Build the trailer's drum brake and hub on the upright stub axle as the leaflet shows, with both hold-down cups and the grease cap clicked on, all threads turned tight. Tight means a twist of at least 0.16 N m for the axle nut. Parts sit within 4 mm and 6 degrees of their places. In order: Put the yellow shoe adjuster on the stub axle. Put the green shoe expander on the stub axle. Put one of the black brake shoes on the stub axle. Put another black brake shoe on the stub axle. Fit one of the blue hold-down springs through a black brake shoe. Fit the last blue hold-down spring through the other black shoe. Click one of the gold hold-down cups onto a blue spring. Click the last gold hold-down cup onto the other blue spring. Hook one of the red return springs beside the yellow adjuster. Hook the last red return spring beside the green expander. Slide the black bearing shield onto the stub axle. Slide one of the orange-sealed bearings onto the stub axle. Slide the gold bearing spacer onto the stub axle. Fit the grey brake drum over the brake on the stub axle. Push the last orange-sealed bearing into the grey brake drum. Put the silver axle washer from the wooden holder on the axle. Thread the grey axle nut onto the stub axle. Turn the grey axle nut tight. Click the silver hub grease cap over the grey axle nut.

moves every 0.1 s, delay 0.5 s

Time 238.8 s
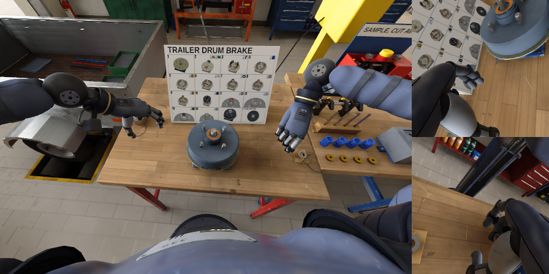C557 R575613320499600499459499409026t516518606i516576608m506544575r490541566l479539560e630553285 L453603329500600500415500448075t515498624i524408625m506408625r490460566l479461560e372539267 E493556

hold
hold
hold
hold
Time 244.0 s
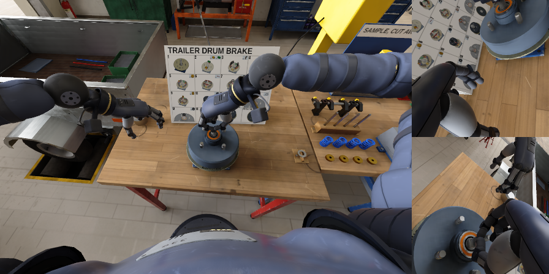C557 R509597324500600500400500507000t517539606i520551608m507544568r490541561l479540555e611543308 L453604329500600500415500448075t515498624i524408625m506408625r490460566l479461560e372539268 E493556

R550514498500478500500r500499501e519508477
R550515498500478499500e515507480
R549516498499477499500r500499501e512507483
R549517498499476499500e509504487
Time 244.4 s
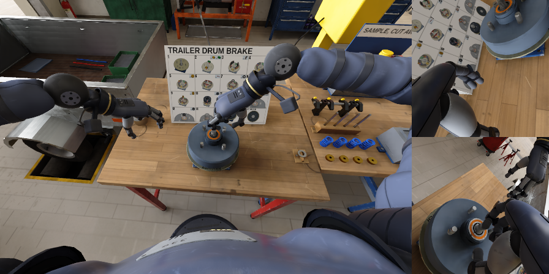C557 R521596323500600500402500480022t516522606i516574608m507544571r490541564l478539559e617546303 L453604329500600500415500448075t515498624i524408625m506408625r490460566l479461560e372539268 E493556

R549518498500476499500
R549517499500476499500
R550517499500477499500
R549518499500477499500
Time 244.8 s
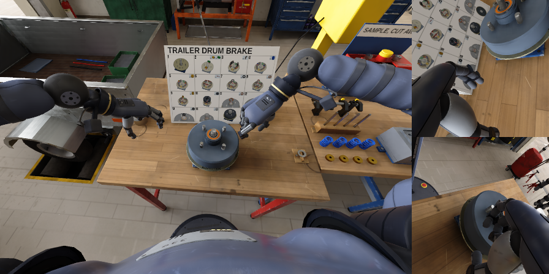C557 R543602322499600500414500449026t516519607i516575607m507544574r490540565l478539559e625550293 L453604329500600500415500448075t515498624i524408625m506408625r490460566l479461560e372539268 E493556

R549519499500477499500
R548520499500478498500
R545523499500478498500
R539524499500477499500e501502498
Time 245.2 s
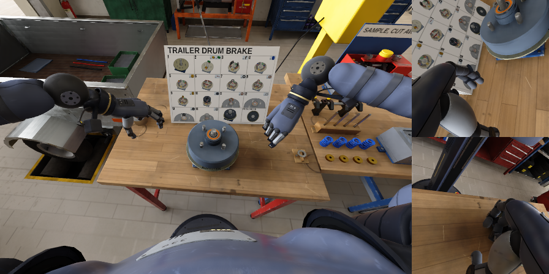C557 R564609321499600500437499422026t516519607i516575607m507544574r490540566l478539559e629552287 L453603329500600500415500448075t515498624i524408625m506408625r490460566l479461560e372539268 E493556

R526522500500481499500e499501502
R513517501501487498500
R505510500501493498500
hold
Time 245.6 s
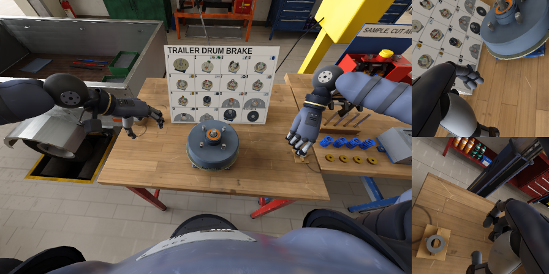C557 R585617320499600500467500406026t516519607i516575607m507544574r490540566l478539559e632554282 L453603329500600500415500448075t515498624i524408625m506408625r490460566l479461560e372539268 E493556

R500500500500500500500
hold
R500501501
R500506500
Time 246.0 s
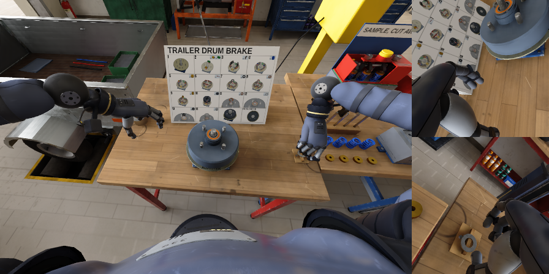C557 R595626320500600500491500400026t516519607i516575607m507544574r490540566l478539559e632555282 L453603329500600500415500448075t515498624i524408625m506408625r490460566l479461560e372539267 E493556

R500510500
R501513500
R501514500t501504499i501496500
R500512500t501505499i501495500
R500508500
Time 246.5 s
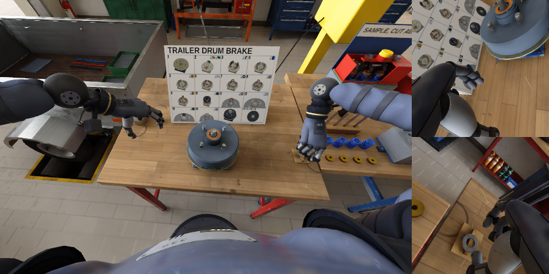C557 R595626320500600500491500400026t516519607i516575607m507544574r490540566l478539559e631555282 L453603329500600500415500448075t515498624i524408625m506408625r490460566l479461560e372539268 E493556

R500504500t500502500i500495500
Ri500496500
Ri500496501
Rt500503500i500496501
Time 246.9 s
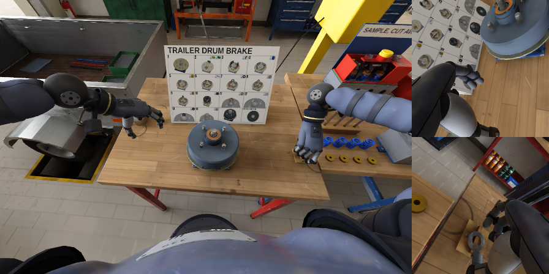C557 R595632320500600500491500400025t516519607i516575607m507544574r490540566l478539559e631557283 L453603329500600500415500448075t515498624i524408625m506408625r490460566l479461560e372539268 E493556

Rt500504500i500496501
Rt500501500i500499500
R500501501t500503499i500498499m500500499r500500499l501500499
R500497501i500497499m500500497r500500497l501500497
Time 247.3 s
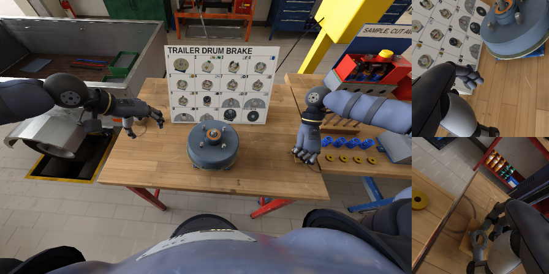C556 R595634320500600500491500400017t517524606i517568607m507544574r490540566l478539559e631557284 L453603329500600500415500448075t515498624i524408625m506408625r490460566l479461560e372539268 E493556

R500492500t501504499i501495499
R500489500m500500497r500500497
R499487500m500500497r500500497l500500498
R497485499500504500500t500503499i500497499m500500497l500501498
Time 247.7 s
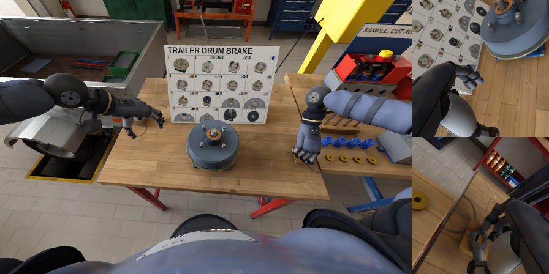C556 R595633320500600500491500400016t517524607i517567608m507544574r490540566l478539559e631557284 L453603329500600500415500448075t515498624i524408625m506408625r490460566l479461560e372539268 E493556

R492482500500510500500m500500497r500501498
R480478501500516500500l500501499
R467475500500521500500
R458475500500523500500i501496498r500501499e498493505
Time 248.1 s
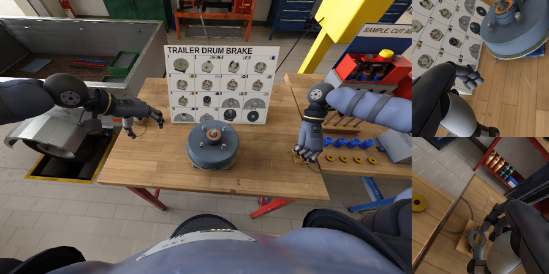C557 R595630320500600500491500400014t517525607i518566608m507544570r490540562l479539556e631557283 L453603329500600500415500448075t515498624i524408625m506408625r490460566l479461560e372539268 E493556

R454478501500522500500
R452480501499522500500t500503498i501495498m500500499l500500499
R451481501499523500500t500504498m500500498r499501498l500501498
R451482501500523501500i501494498m500500497
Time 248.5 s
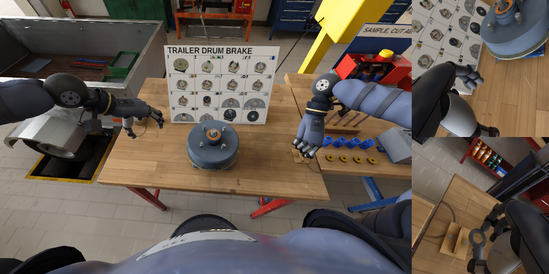C557 R589621320500600500473500404014t517526607i517566608m507544567r490541560l479540554e632555282 L453603329500600500415500448075t515498624i524408625m506408625r490460566l479461560e372539268 E493556

R451483501501522501500t500505498i501493497r500501498l500501498
R450483501500522500500m500501498r500501498e492494514
R450484501500523500500e490492516
R450485502501523501500m500501499e488493516
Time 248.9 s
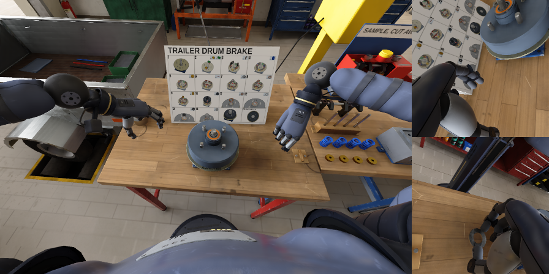C557 R568612320501600499442500418014t517526607i518566608m507544567r490541559l478540554e630553285 L453604329500600500415500448075t515498624i524408625m506408625r490460566l479461560e372539268 E493556

R450485503501522501500l500500499e487493518
R450485504501522501500e483491521
R450487504501523501500e479490523
R452491504501524501500e478487522
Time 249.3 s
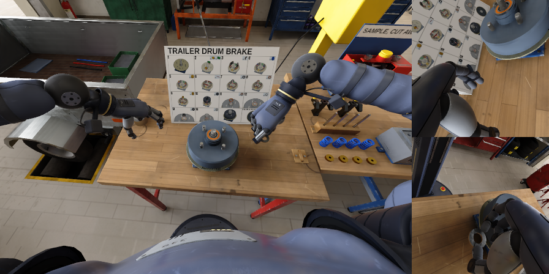C556 R547604321501600499418501442014t517526607i517566608m507544564r490543557l478542552e627552291 L453604329500600500415500448075t515498624i524408625m506408625r490460566l479461560e372540268 E493556

R457496504501524501500
R471503503501520501500
R485507502501514501500
R495506501501507501500i501494497
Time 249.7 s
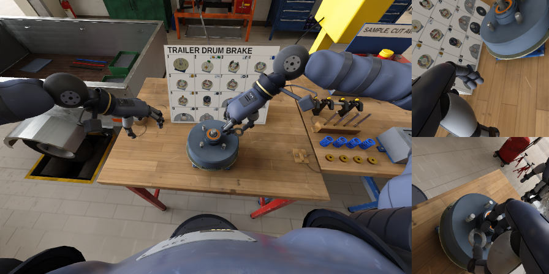C557 R525597322501600499404501473014t517526607i517566608m507545563r490543556l478542551e620547299 L453603329500600500415500448075t515498624i524408625m506408625r490460566l479461560e372539268 E493556

Rt500503498i501496498
Rt500502498m500499501r500500501l501500501
R500500500500500500500m500499502r500499502l501499502
Rm500499503
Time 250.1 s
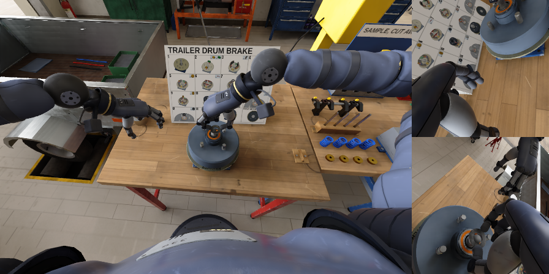C557 R510597324500600500400500504014t517526607i517566608m507545563r490543556l478542551e612543308 L453604329500600500415500448075t515498624i524408625m506408625r490460566l479461560e372539268 E493556

R501501502t500502499r500499502l501499502
R501502504
R501504503
R500507501
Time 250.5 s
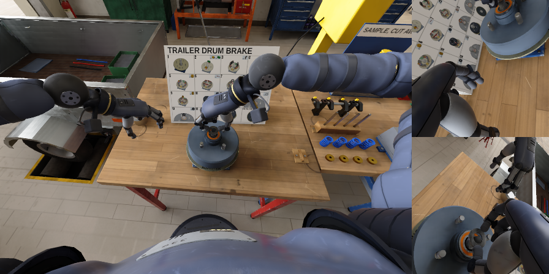C557 R509598324500600500400500508014t517526607i518566608m507545563r490543557l478542551e611543309 L453603329500600500415500448075t515498624i524408625m506408625r490460566l479461560e372539268 E493556

R500509500
R500509500
R501510500
R501510500
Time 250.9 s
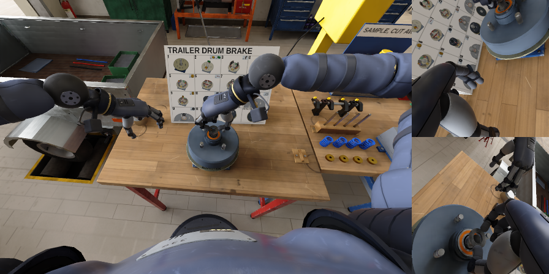C557 R509598325500600500400500508014t517526607i518566608m507544566r490542559l479540553e611543309 L453603329500600500415500448075t515498624i524408625m506408625r490460566l479461560e372539268 E493556

R500506500
hold
hold
Rt500501499i500498499
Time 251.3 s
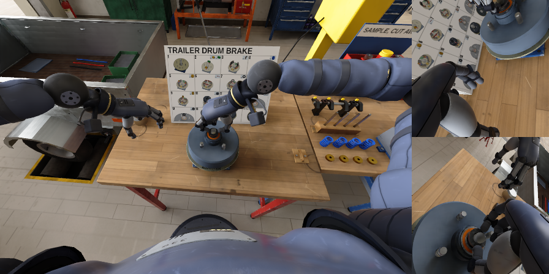C557 R509602325500600500400500508014t517526607i518566608m507544566r490542559l479540553e611545309 L453603329500600500415500448075t515498624i524408625m506408625r490460566l479461560e372539268 E493556

Rt501500500i500499500
R500500500t500498500i500502500
Rt500497500i500503500
Rt499495500i500505500
Ri499505500m500500503r500500502l500500502
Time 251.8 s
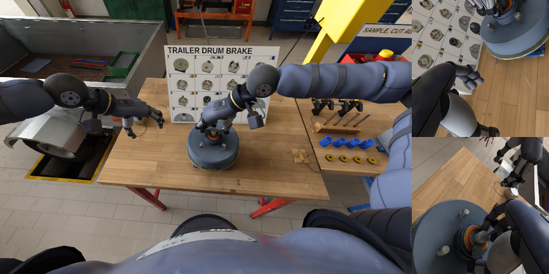C556 R509604325500600500400500508014t517526607i518566607m507544566r490542559l479540553e610546309 L453603329500600500415500448075t515498624i524408625m506408625r490460566l479461560e372539268 E493556

Rm500500506r500499505l500499504
hold
Rm500500505r500499504l500499504
Rt500500499l500500502
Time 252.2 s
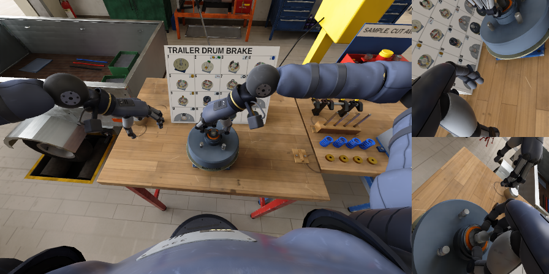C557 R509604325500600500400500508016t518525607i518567607m507544566r490542559l479540553e610546309 L453603329500600500415500448075t515498624i524408625m506408625r490460566l479461560e372539268 E493556

R500498500r500500502
R501494500l501500501
R501488500r500500501
R500481500e499487499
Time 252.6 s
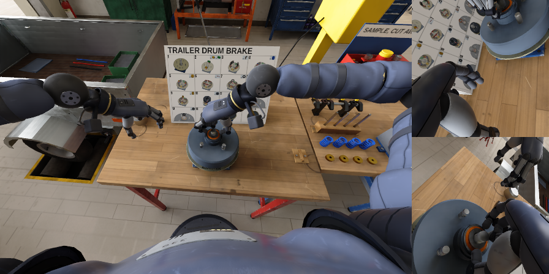C557 R509604325500600500400500508022t517521607i517572607m507544571r490541563l478539557e610546309 L453603329500600500415500448075t515498624i524408625m506408625r490460566l479461560e372539268 E493556

R494480504500502500500e495488503
R483486512500505500500m500500501e485492511
R479493515500507500500e479493514
R482497512500506500500
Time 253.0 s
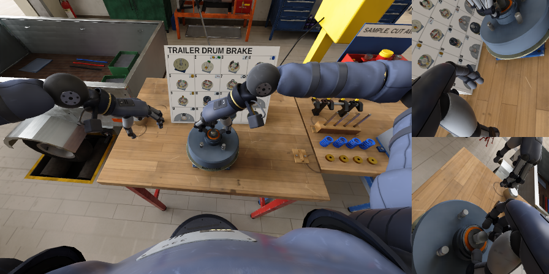C557 R509603325500600500400500508022t517521606i517572607m507544574r490540566l478539559e611546309 L453603329500600500415500448075t515498624i524408625m506408625r490460566l479461560e372539267 E493556

R489499507
R496499503500501500500
hold
hold
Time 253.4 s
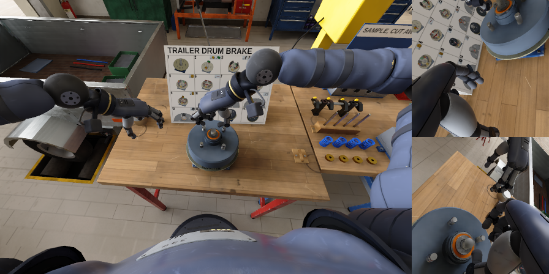C556 R506596328500600500401500512022t517521606i517572607m507544574r490540566l479539559e607542311 L453603329500600500415500448075t515498624i524408625m506408625r490460566l479461560e372539268 E493556

hold
Rt500500501i500501502
Rt501495509i499508511
Rt501484517i498520517
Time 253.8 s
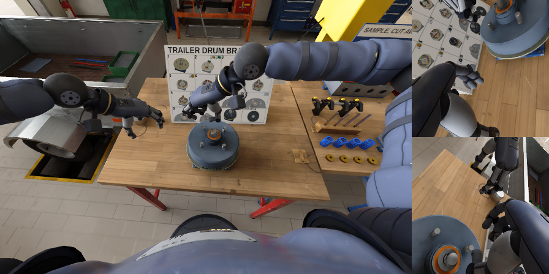C557 R501595331500600500402500517022t517521606i517572607m507544575r490540566l479539559e603540314 L453603329500600500415500448075t515498624i524408625m506408625r490460566l479461560e372539268 E493556

Rt501473516i498527514
Rt498472508i500521506
Rt498483501i501513499
Rt498492499
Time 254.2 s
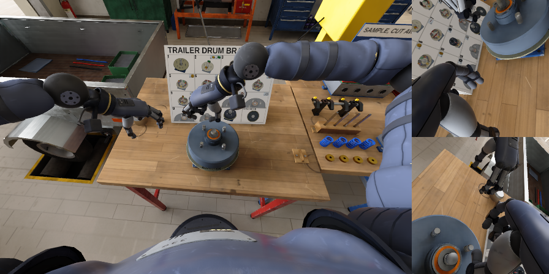C557 R501595331500600500402500517022t517521606i517573608m507544575r490540566l479539559e603540314 L453603329500600500415500448075t515498624i524408625m506408625r490460566l479461560e372539267 E493556

hold
hold
hold
hold
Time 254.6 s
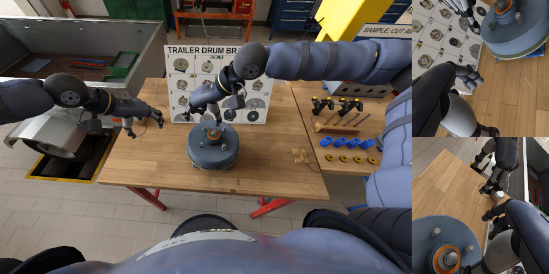C557 R501595331500600500402500517061t518496624i514600625m507544575r490540566l479539559e603540314 L453603329500600500415500448075t515498624i524408625m506408625r490460566l479461560e372539268 E493556

R494500504500504500500t500506501i500486502 L498495497500503500500
R488500509500507500500t500511501i500481502 L494491493500507500500
R480506514500508500500t500513501i500482502 L485492486500513500500
R473513519500509500500t500513500i500487500 L477496479500517500500
R468518523500509500500t499512500i499488500 L470499474500520500500
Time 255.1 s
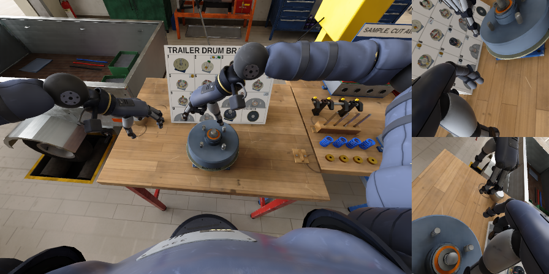C557 R501595331500600500402500517071t516488623i515605623m507544575r490540566l479539559e603540314 L453603329500600500415500448075t515498624i524408625m506408625r490460566l479461560e372539268 E493556

R466519524501510500500t499513500i499489500 L466502473500523500500
R465520524501510500500t500512500i500495500e462505514 L467503476499523500500
R465521524500510500500t500511500i500495500 L471504480499520500500
R465520525500510500500t500505500i500499500 L480506487499516500500e498501492
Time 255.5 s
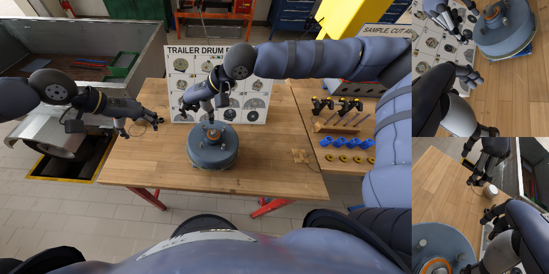C557 R494597336500600499404500527050t516500624i515587626m507544575r490540566l479539559e597540317 L448600324500600500408500460075t515498624i524408625m506408625r490460566l479461560e370540264 E493556

R465520525501510501500t500501500i501493499m500500499r500500499 L489507494500511500500
R465521524501510501500t500501500i500498500m499500500r500499500 L496504498500505501500
R466521523501510500500i500498500r500499500
R469520521501509500500t500507499i500495499m500500499r500500499l500500499 L501500500
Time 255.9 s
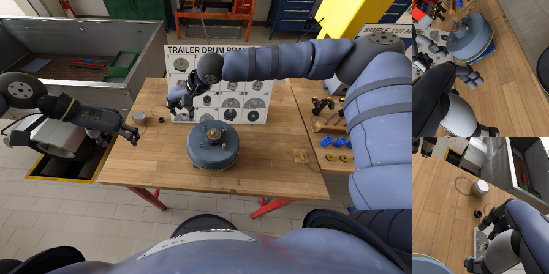C556 R479605347501600499409501541030t515514624i515576625m507544575r490540566l479539559e582542324 L435601313501600500400501492075t515498624i524408625m506408625r490460566l479461560e366545251 E493556

R473521517501508500500t500501500i500499500m501500500r500501500l499500500
R481520512501507500500t500505499i500495499m500500499r500501499l500500499
R490517507501506501500t500500501i500503501m500500501r500500501l500500501
R497509504
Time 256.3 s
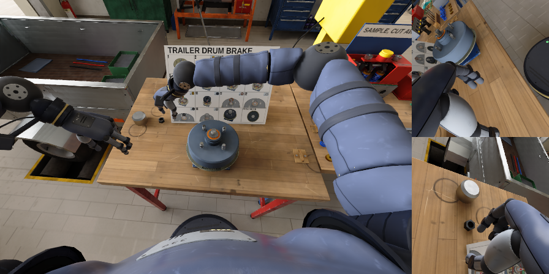C557 R464614357500600499416501554025t515518624i515571625m506544574r490540566l479539559e563548328 L430603311500600500400500505075t515498624i524408625m506408625r490460566l479461560e365546249 E493556

R500502501
R501500500500500500500
hold
R500500500
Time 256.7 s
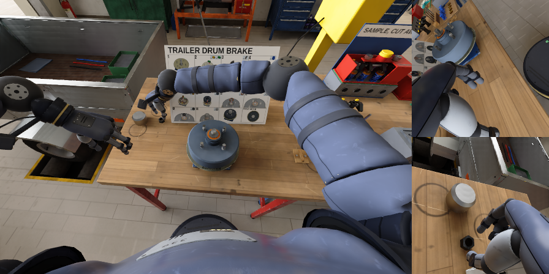C557 R453623364501600500423501563019t515522624i515569625m506544573r490540565l478539559e548555328 L430604311500600500400500505075t515498624i524408625m506408625r490460566l479461560e365546249 E493556

R500501500
R500505500e497500500
R501509500e497503500
R500512500e498505499
R500514500t500507500i500495500
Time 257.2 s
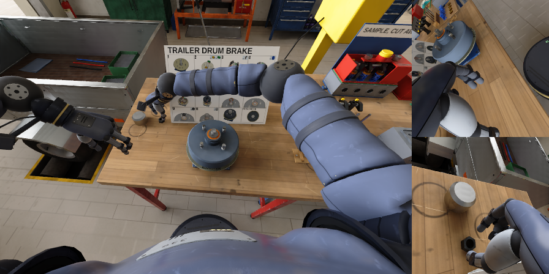C557 R453624364500600500424500565021t515522625i515572626m506544574r490540566l479539560e547557327 L430603311500600500400500505075t515498624i524408625m506408625r490460566l479461560e365546249 E493556

R500511500i500494500
R500508500t500507500i500494500 L500500500
Rt500506499i500494499
Rt500506500i500494500
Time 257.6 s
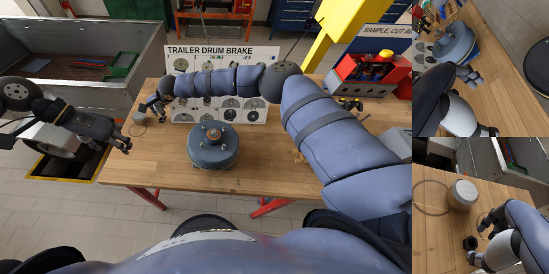C557 R453627364500600500424500565021t515522625i515572626m506544574r490540566l479539560e546557327 L430603311500600500400500505075t515498624i524408625m506408625r490460566l479461560e365546249 E493556

Rt500502499i500498499
Rt501513496i501488496m500500498r500500498l500500499
R501501500t503524491i504477491m500500497r500500497l501500497
Rt503532486i505470487
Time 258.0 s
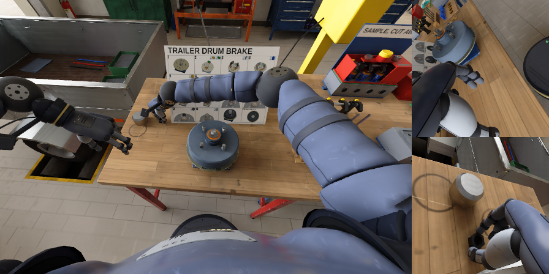C557 R453632365500600500424500565012t515528625i516566626m506544574r490540566l479539560e545560327 L430604311500600500400500505075t515498624i524408625m506408625r490460566l479461560e365546249 E493556

Rt503531487m500500497r500500497
R500496500m500500497r500500497l501500497
R500490500500499500500m500500497
R501481499500494500500t506529488m500500497r500500497
R503475497500487500500m500500497r500500497l500500498
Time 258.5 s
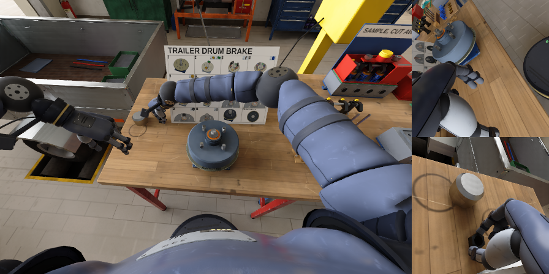C557 R453632364500600500424500565009t515530624i515564625m506544573r490540565l479539559e545560327 L430604311500600500400500505075t515498624i524408625m506408625r490460566l479461560e365546249 E493556

R509470494500480500500
R514468490500474500500t507529488m500500497r500501497l500501498
R519471485500470500500
R522475482500469500500
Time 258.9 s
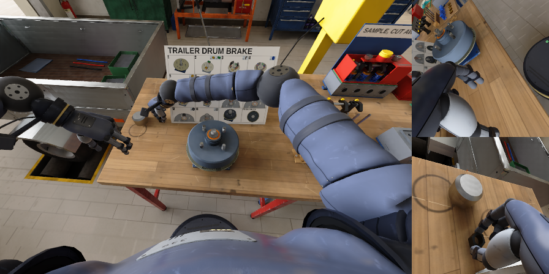C557 R453630364500600500423500564007t513532624i518564625m506544569r490540561l479539555e546559327 L430604311500600500400500505075t515498624i524408625m506408625r490460566l479461560e365546249 E493556

R525479481499469500500t507529488m500501498r499501499l500501499e522503500
R526483480499469500500e520504499
R526486480499469500500e516503499
R526488480499469500500i503471487r500502499l500501499
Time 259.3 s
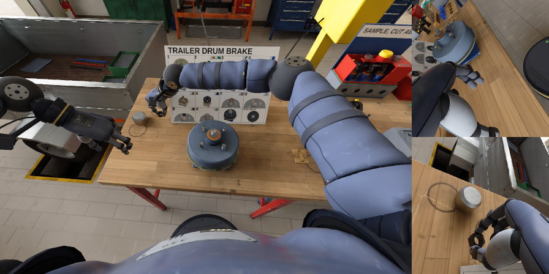C557 R456618362500600500408500540007t513532624i518564625m507544566r491540558l479539553e553555328 L430604311500600500400500505075t515498624i524408625m506408625r490460566l479461560e365546249 E493556

R525488481499469499500
R524489481499469499500
R524489482499469499500
R524490483499469499500
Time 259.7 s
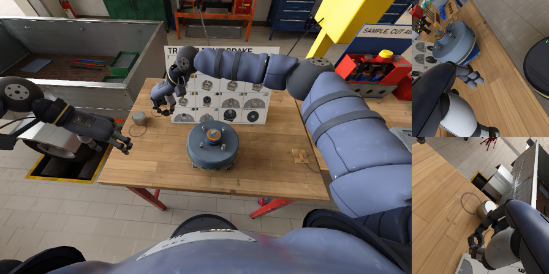C557 R466608354500600501400500495008t516531624i518564625m507545563r490541557l479541552e564556328 L430604311500600500400500505075t515498624i524408625m506408625r490460566l479461560e365546249 E493556

R523491484499469499500t501530488e498497500
R522492484500469499500e496494501
R522491484500469499500e496494501
R522491485499469499500t500529488e495495501
